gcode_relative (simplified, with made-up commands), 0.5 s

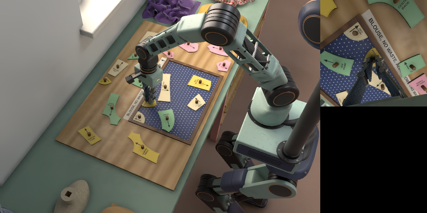R 487 54 40, 0 0 -100, 95 -31 0, 11. Base. Camera 62 887 1220, 25 -55 -80, -91 -42 0

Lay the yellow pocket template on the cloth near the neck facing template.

G91 G1 X0.0 Y0.0 Z0.0 A0.0 B0.0 C0.0 S27.9
